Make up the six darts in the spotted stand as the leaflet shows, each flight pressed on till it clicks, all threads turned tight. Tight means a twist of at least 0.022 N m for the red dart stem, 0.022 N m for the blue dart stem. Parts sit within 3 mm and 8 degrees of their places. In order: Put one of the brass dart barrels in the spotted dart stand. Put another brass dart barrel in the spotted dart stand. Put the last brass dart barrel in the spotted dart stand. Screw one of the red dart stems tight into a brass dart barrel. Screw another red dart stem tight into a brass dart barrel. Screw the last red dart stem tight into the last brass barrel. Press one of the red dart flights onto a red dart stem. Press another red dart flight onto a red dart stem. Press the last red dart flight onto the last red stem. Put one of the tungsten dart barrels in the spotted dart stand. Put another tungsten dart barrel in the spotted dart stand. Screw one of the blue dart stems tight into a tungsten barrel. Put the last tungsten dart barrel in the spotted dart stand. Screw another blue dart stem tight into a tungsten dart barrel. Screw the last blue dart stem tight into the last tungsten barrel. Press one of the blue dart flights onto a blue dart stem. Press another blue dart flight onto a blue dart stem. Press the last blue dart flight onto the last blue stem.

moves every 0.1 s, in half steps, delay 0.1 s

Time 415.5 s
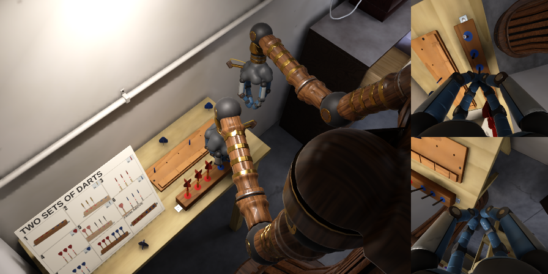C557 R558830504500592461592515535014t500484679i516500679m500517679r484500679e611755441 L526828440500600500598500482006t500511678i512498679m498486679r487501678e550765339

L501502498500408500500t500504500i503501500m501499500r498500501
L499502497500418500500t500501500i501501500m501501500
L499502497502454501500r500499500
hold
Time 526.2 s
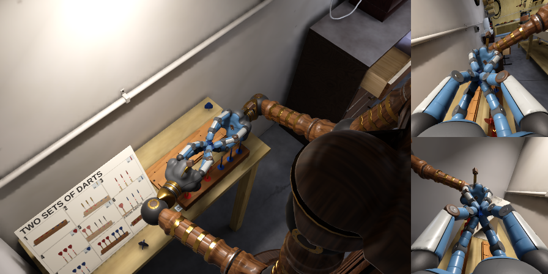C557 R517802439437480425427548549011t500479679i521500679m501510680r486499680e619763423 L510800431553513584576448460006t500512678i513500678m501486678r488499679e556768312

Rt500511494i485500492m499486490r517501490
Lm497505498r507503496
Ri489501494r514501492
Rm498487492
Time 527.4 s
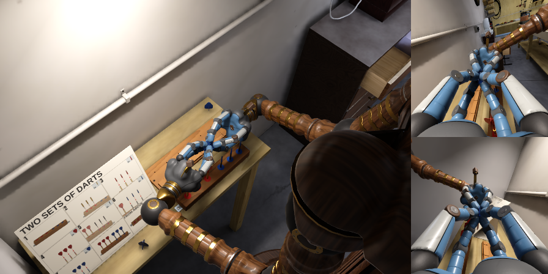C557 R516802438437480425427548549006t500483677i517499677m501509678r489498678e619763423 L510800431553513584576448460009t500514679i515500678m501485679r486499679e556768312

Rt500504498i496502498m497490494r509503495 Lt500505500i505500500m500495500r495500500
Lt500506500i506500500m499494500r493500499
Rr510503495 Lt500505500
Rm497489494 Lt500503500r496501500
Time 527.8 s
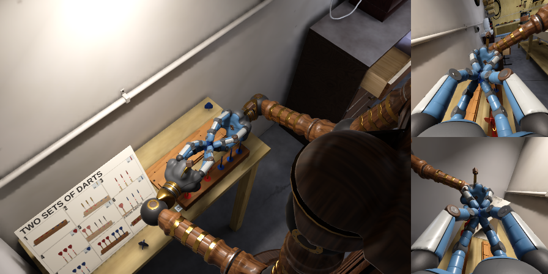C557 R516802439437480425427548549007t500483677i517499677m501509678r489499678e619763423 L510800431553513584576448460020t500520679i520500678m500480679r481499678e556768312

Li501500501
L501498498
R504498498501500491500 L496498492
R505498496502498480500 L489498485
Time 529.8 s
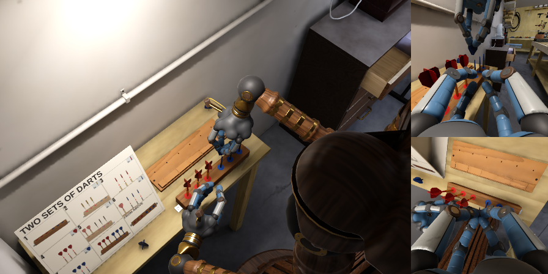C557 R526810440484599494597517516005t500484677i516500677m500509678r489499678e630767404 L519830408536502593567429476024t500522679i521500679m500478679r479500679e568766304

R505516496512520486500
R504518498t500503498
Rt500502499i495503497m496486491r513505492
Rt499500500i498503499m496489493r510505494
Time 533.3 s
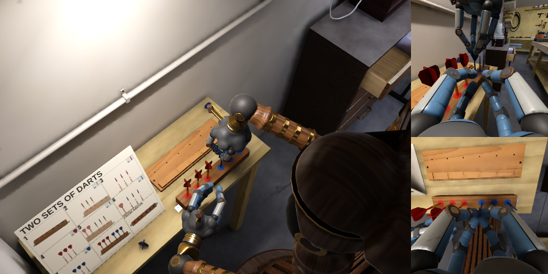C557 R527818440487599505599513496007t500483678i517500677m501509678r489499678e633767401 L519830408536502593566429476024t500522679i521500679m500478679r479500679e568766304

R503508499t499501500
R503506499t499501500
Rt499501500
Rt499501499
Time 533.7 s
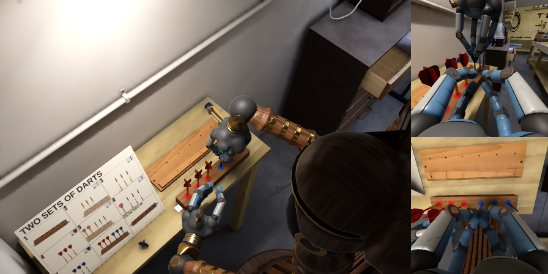C557 R527820440487599505599513496007t500483678i517500677m501509678r489499678e633767401 L519830408536502593566429476024t500522679i521500679m500478679r479500679e568766304

Rt499501499
Rt499501499
Rt499501500
Rt499501500
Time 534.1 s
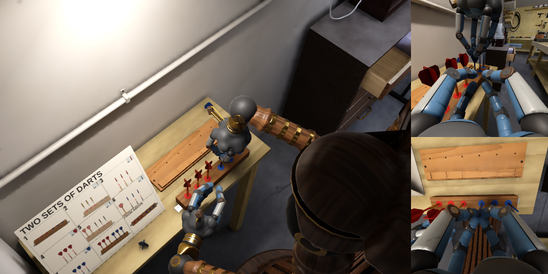C557 R527820440487599505599514496007t500483677i517500677m501509678r489499678e633767401 L519830408536502593566429476024t500522679i521500679m500478679r479500679e568766304

Rt499501500
R503502499t499501499
Rt499501499
Rt499501499
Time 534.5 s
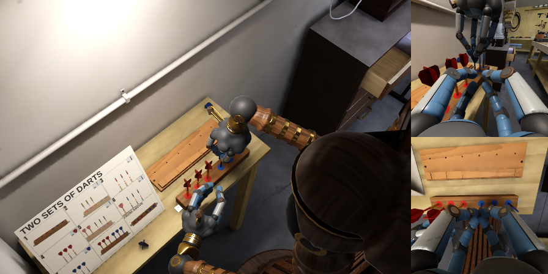C557 R527820440487599505599513496007t500483677i517500677m501509678r489499678e633767401 L519830408536502593566429476024t500522679i521500679m500478679r479500679e568766304

R501500498t499501500
Rt499501500
Rt499501500
Rt499501499
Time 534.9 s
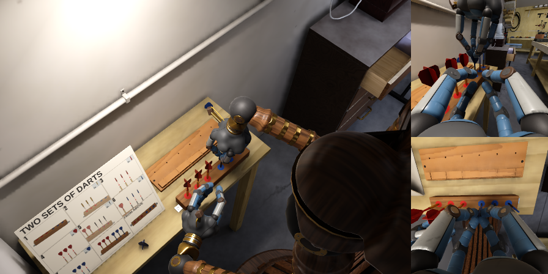C557 R527820440487599505599513496007t500483678i517500677m501509678r489499678e633767401 L519830408536502593566429476024t500522679i521500679m500478679r479500679e568766304

Rt499501499
Rt499501499
R503500499t499501500
R503502499t499501500
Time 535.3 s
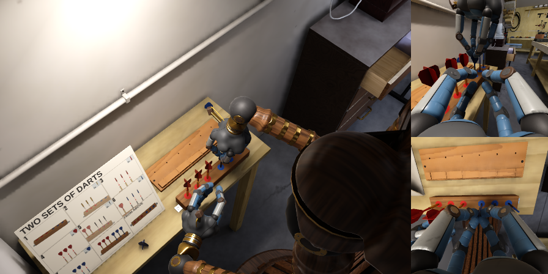C557 R527820440487599505599514496007t500483677i517500677m501509678r489499678e633767401 L519830408536502593566429476024t500522679i521500679m500478679r479500679e568766304

Rt499501500
Rt499501499
Rt499501499
Rt499501499
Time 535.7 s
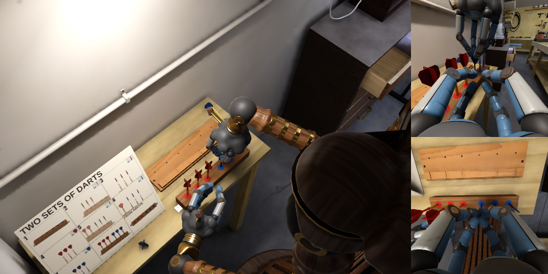C557 R527821440487599505599514496007t500483677i517500677m501509678r489499678e633767401 L519830408536502593566429476024t500522679i521500679m500478679r479500679e568766304

Rt499501500
Rt499501500
R503498499t499501500
R503488499t499501499
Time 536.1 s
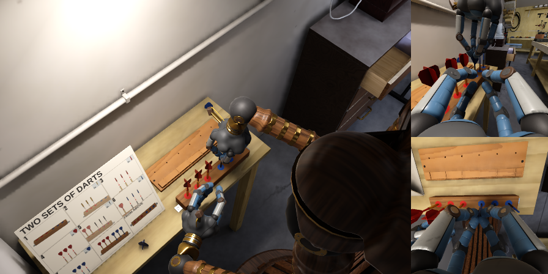C557 R527821440487599505599514496007t500483678i517500677m501509678r489499678e633767401 L519830408536502593566429476024t500522679i521500679m500478679r479500679e568766304

R503478499t499501499
R501468498t499501499
R501466498t499501500
R501478498t499501500
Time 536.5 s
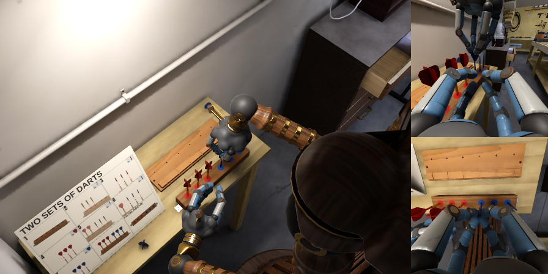C557 R527816439486599505599514496007t500483677i517500677m501509678r489499678e633767401 L519830408536502593566429476024t500522679i521500679m500478679r479500679e568766304

Rt499501500
R503498499t499501499
Rt499501499
Rt499501499
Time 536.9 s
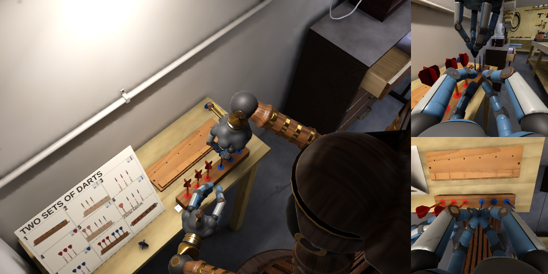C557 R527814439487599505599514496007t500483677i517500677m501509678r489499678e632767401 L519830408536502593566429476024t500522679i521500679m500478679r479500679e568766304

Rt499501500
R502500501t499501500
R502504501t499501500
R503508502503500499500t499501499
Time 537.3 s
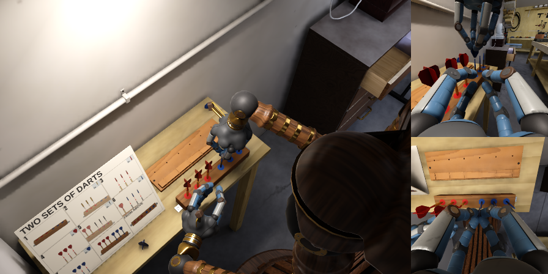C557 R527814440487599505599514496007t500483678i517500677m501509678r489499678e632767401 L519830408536502593566429476024t500522679i521500679m500478679r479500679e568766304

R503508502t499501499
R503506499502500501500t499501499
R503504499t499501500
R503504499t499501500
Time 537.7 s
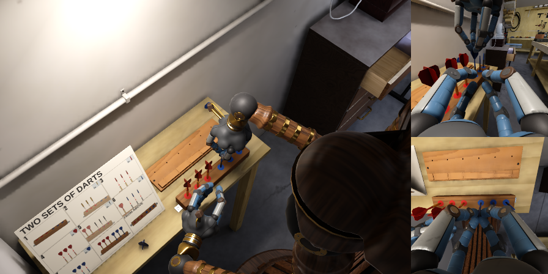C557 R527816440487599506599514496007t500483677i517500677m501509678r489499678e633767401 L519830408536502593566429476024t500522679i521500679m500478679r479500679e568766304

R503504499t499501500
Rt499502499i496504498m496486491r513505492
Rt499503498i494504497m496485490r515505491
Rt499504498i493504496m496484490
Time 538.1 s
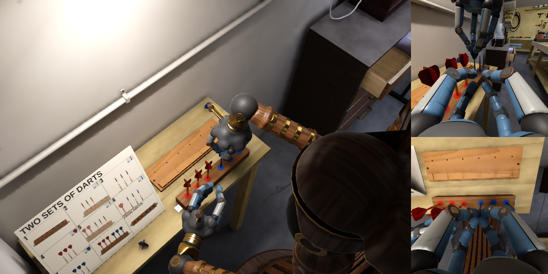C557 R527816440486599507599514496006t500483677i517500677m501509678r489499678e633767401 L519830408536502593566429476024t500522679i521500679m500478679r479500679e568766304

R503502499t499503498
R503506499t499503499
R503510499t499503499i494504497
R503514499t499503499
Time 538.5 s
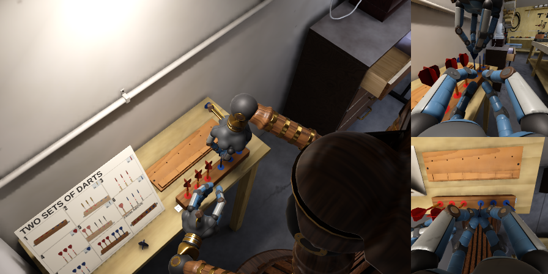C557 R527817440486599507599514496006t500484677i516500676m501509678r489499678e633767401 L519830408536502593567429476024t500522679i521500679m500478679r479500679e568766304

R504516498t499503499r515506491
R504516498t499502499m495484490
R503516499t499502499i495504498
Rt499502499i496504498
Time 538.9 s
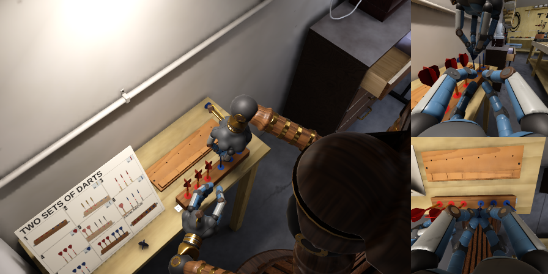C557 R527818440486599507599514497005t500484677i516500676m501509678r489499678e633767401 L519830408536502593567429476024t500522679i521500679m500478679r479500679e568766304

hold
hold
R503514499
R503516499
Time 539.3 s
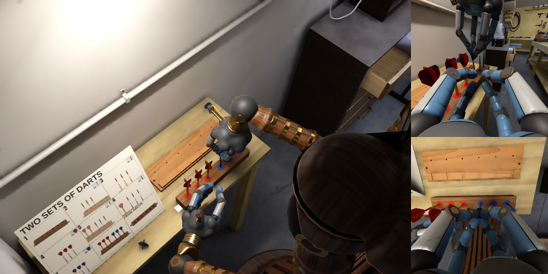C557 R527818440486599507599514497005t500484677i515500676m501509678r489499678e633767401 L519830408536502593566429476024t500522679i521500679m500478679r479500679e568766305

Rt500506497i491500496m499487493r514501492
hold
hold
hold
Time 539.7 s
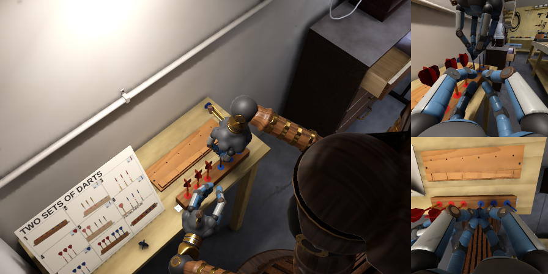C557 R527818440486599507599514497004t500485677i514498675m501508677r489498678e633767401 L519830408536502593567429476024t500522679i521500679m500478679r479500679e568766305

hold
R502500501
R503486499500500500500
R500478500
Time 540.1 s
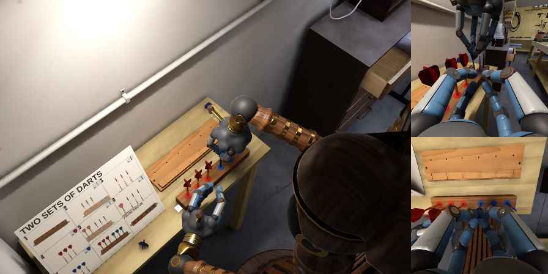C557 R527818440486599506599514497004t500485677i514498676m501508678r489498678e633767401 L519830408536502593566429476024t500522679i521500679m500478679r479500679e568766304

R501474498t500504497i494502496m499489493r512502493
R504484498t500503498i496502497m499491494r510502494
R504494498i496502498m499491495
Rt500503499r509502495
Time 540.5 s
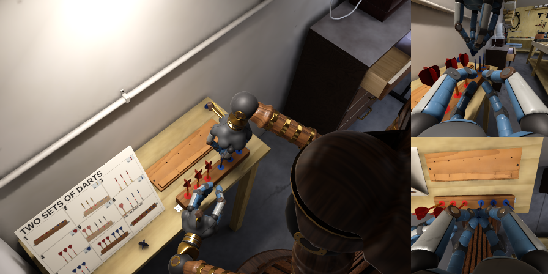C557 R527814440486599507599514497005t500484677i515498676m501509678r489498678e633767401 L519830408536502593566429476024t500522679i521500679m500478679r479500679e568766304

hold
hold
hold
hold
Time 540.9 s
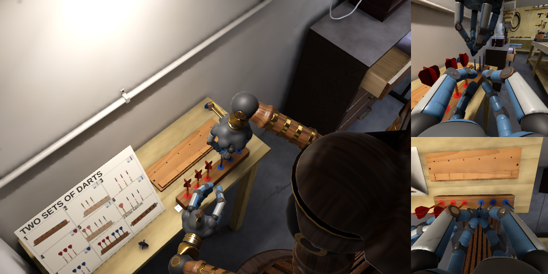C557 R527814440486599507599514497005t500484677i515498676m501509678r489498678e633767401 L519830408536502593566429476024t500522679i521500679m500478679r479500679e568766304

R500500500495500497500
R500500500488502489500
R499500502481502485500
R498502503476502481500t500503498i495502497m499490494r510502494
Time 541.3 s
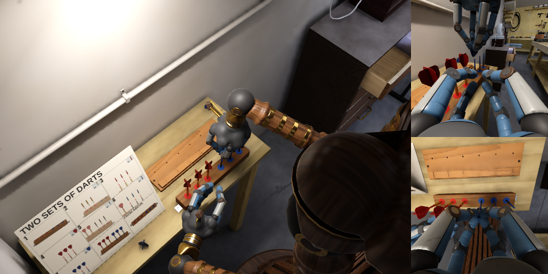C557 R527814440493600499600507495005t500484677i515498676m501509678r489498678e627767405 L519830408536502593567429476024t500522679i521500679m500478679r479500679e568766304

R498502503480502484500t500504497i493502496m499489493r512502493
R499498502488502489500t500505497i492502495m499487492r513502492
Rt500503498i496502497m498491495r509502495
R504498498498500499500i496502498
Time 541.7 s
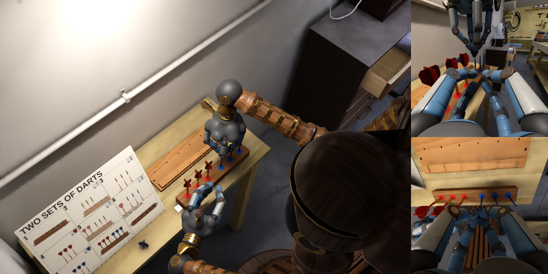C557 R526814440501599489600498493004t500484677i515498676m501508678r489498678e621765410 L519830408536502593566429476024t500522679i521500679m500478679r479500679e568766304

hold
hold
hold
hold
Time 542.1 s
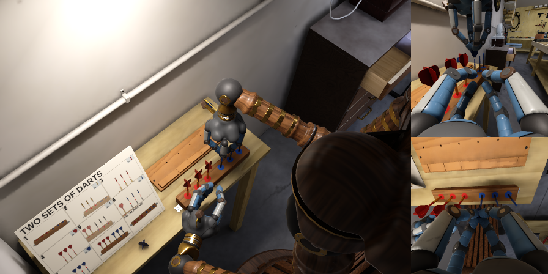C557 R527814440501599488600498493005t500484677i515498676m501509678r489498678e620765410 L519830408536502593566429476024t500522679i521500679m500478679r479500679e568766304

hold
hold
R503500499
hold
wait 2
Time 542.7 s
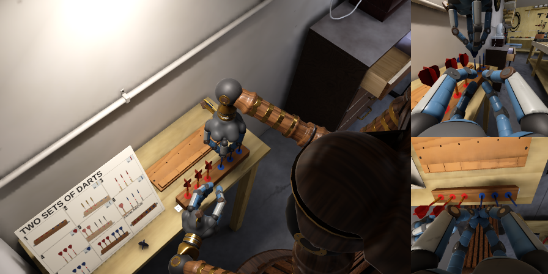C557 R527815440501599488600498493005t500484677i515498676m501509678r489498678e620765410 L519830408536502593566429476024t500522679i521500679m500478679r479500679e568766304

R503502502504500498500
R503504502507498493500
R503506499
R503506499
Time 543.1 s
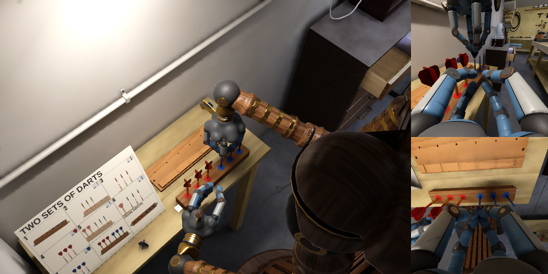C557 R527816441505600491600495494005t500484677i515498676m501509678r489498678e619765410 L519830408536502593566429476024t500522679i521500679m500478679r479500679e568766304

R504506498
R503506499
R503506499i494502497r510501495
R503506499
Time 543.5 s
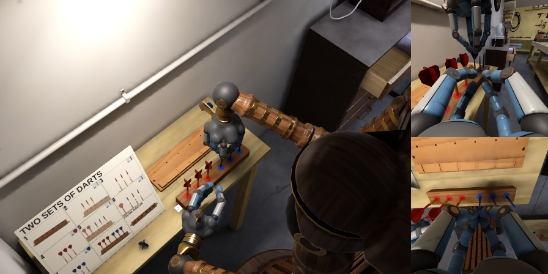C557 R527817441505600491600495494005t500484676i515498676m501509678r489498678e620765410 L519830408536502593566429476024t500522679i521500679m500478679r479500679e568766304

Rt500504498i493502496m498489493r512501493
Ri492502495m499487492r513502492
Rt500505498r514502492
hold
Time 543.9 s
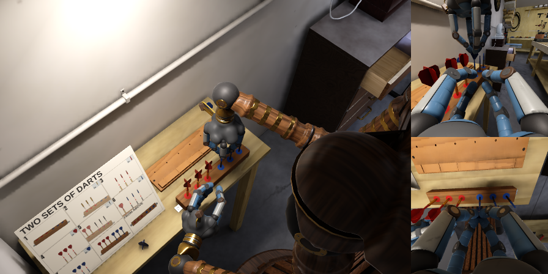C557 R527817441505600492600495494004t500484676i514498675m501508677r489498678e620765410 L519830408536502593566429476024t500522679i521500679m500478679r479500679e568766304

Rt500505497
R504508498
R504512498
R504516498
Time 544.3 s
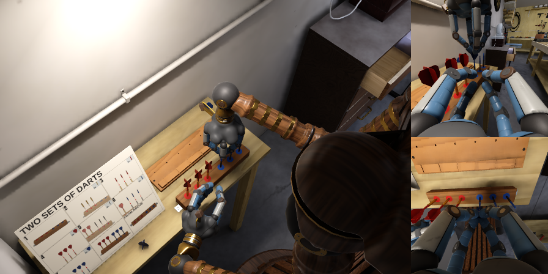C557 R527818441505600492600495494004t500485676i514498675m501508677r489498678e620765410 L519830408536502593567429476024t500522679i521500679m500478679r479500679e568766304

R503518499
R503516499
R503512499
hold
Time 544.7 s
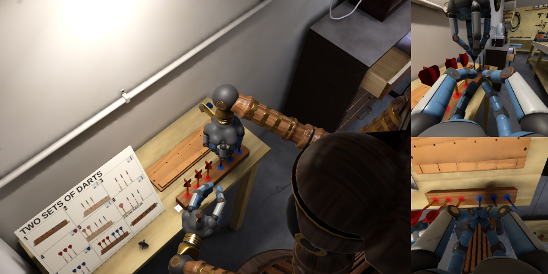C557 R526819441504600492600495494004t500485676i514498675m501508677r490498678e620765410 L519830408536502593566429476024t500522679i521500679m500478679r479500679e568766304

hold
hold
R504504498t500502499i496501498m499493496r507501496
R504500498t500499500i499500500m500499500r501500500
R504500498i501500500m500501500r499500500
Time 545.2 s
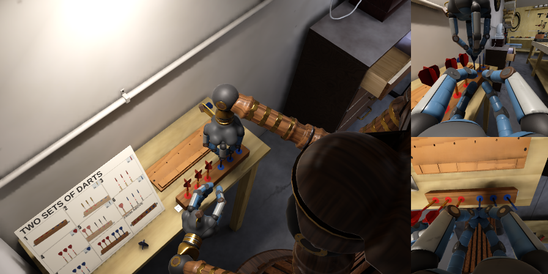C557 R527819441504600492600495494005t500484676i514497675m501508677r489498678e620765410 L519830408536502593566429476024t500522679i521500679m500478679r479500679e568766304

Rt500499500i502500500m500502500r499500500
Rt500498500i503500500m500502500r498500500
Rt500497500i503500500m500503500r497500500
Rt500493501i507501501m499511500r490501499
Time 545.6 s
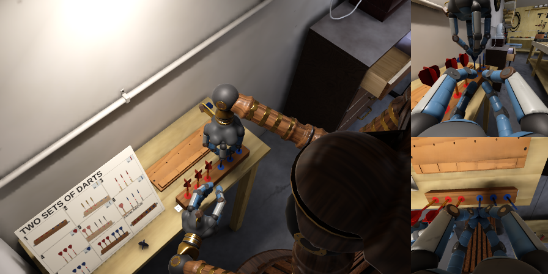C557 R527819441505600491600495494009t500482676i517497675m501511678r487497679e620765410 L519830408536502593566429476024t500522679i521500679m500478679r479500679e568766304

Rt500494502i506502503m499513501r489502500
Rt500497502m499510501r492502501
Ri502502502
R503496499t500501501i500501501m500499501r502501501
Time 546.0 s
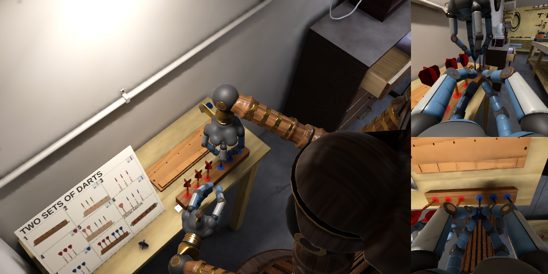C557 R527819441505600491600495494027t500476678i523499678m500523678r477499679e620765410 L519830408536502593566429476024t500522679i521500679m500478679r479500679e568766304

R502484501t500501500i499501500m500498500r502501499
R501470506501500503500t500504498i493500497m500493497r508500496
R498462530505496511500t500501500i499500500m500499500r502500500
R498462559509492518500t500503499i496500498m500495498r505500498
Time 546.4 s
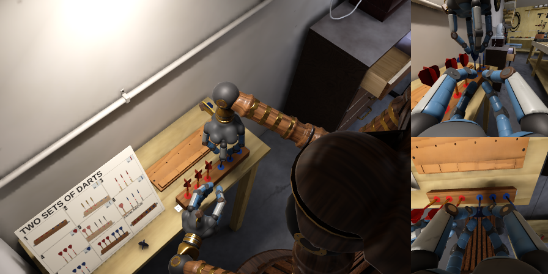C557 R526815442503600492600497495021t500479678i520500677m500519677r481500677e620765410 L519830408536502593566429476024t500522679i521500679m500478679r479500679e568766304

R498472591515484527500t500506497i492500496m500491496r509500496
R496484611520478534500t500499500i501500500m500501500r499500500
R494492620527474531500t500501500i499500500m500499500r501500500
R493498622535470527500t500497503i505500504m500507504r493500504
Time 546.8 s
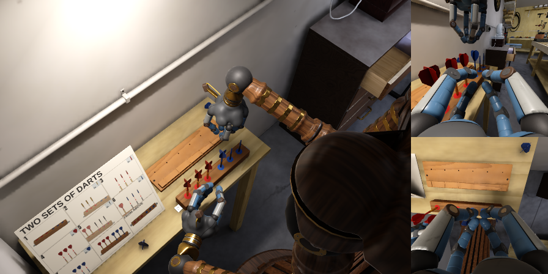C557 R525810463483598503598517509015t500481677i517500676m500516676r485500676e625766410 L519830408536502593566429476024t500522679i521500679m500478679r479500679e568766304

R494502620540466523500t500500501i500500501m500499500r500500501
R494510618545464516500t500499501i503500502m500504502r496500502 L501498498
R492534609544460506500r497500501
R494560596541456497500m500503501
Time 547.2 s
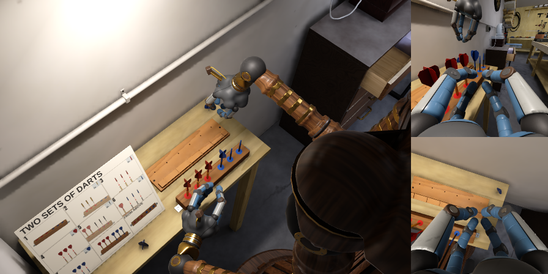C557 R522812490466591524589522540019t500480679i520500678m500519678r482500678e627766411 L519830408536502593567429476024t500522679i521500679m500478679r479500679e568766304

R495582577536456491500
R496594558528462488500
R495586543521470490500
R496568531516478491500
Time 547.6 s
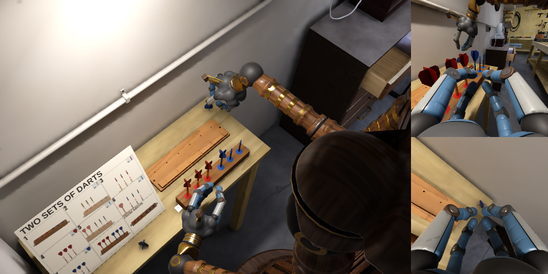C557 R521830507465587533573503569021t500480679i521500679m500521679r479500679e624765415 L519830408536502593567429476024t500522679i521500679m500478679r479500679e568766304

R495544518
R495526507
R497512501502500501500
hold
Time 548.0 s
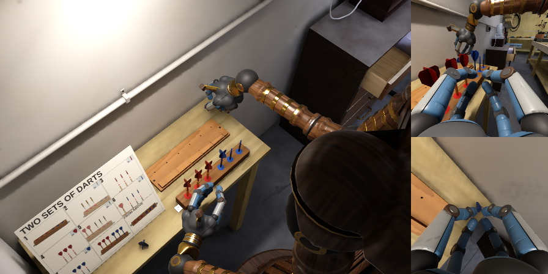C557 R520839511465587535568498574021t500480679i521500679m500521679r479500679e622765417 L519830408536502593567429476024t500522679i521500679m500478679r479500679e568766304

hold
hold
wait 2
R494506508
R487516515
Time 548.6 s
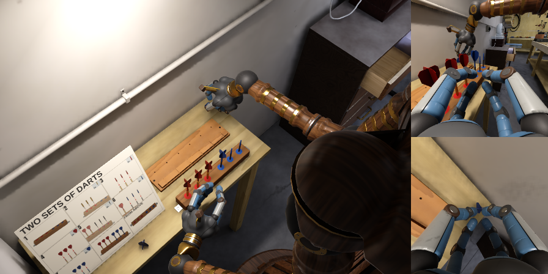C557 R519839512465587536568497574021t500480679i521500679m500521679r479500679e621764418 L519830408536502593567429476024t500522679i521500679m500478679r479500679e568766304

R484528516
R488536511
R493530507
R498520503
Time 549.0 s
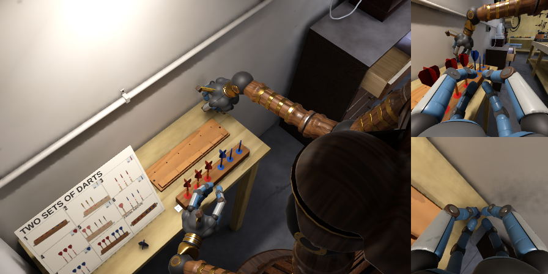C557 R516846515465587535568497574021t500480679i521500679m500521679r479500679e617763422 L519830408536502593567429476024t500522679i521500679m500478679r479500679e568766304

R502508501
hold
hold
hold
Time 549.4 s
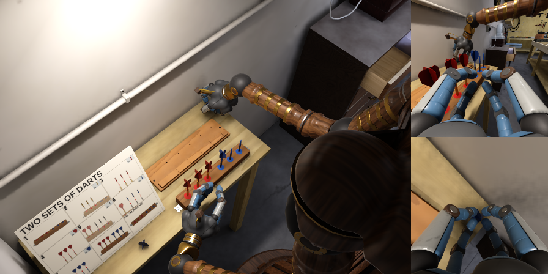C557 R516848515465586536568497574021t500480679i521500679m500521679r479500679e617762423 L519830408536502593567429476024t500522679i521500679m500478679r479500679e568766304

Rt500502500i497500500m500497500r503500500
Rt500505500i495500500m500495500r505500500
Ri495500500m500495500r505500500
R501498498t500505500i494500500m500495500r506500500
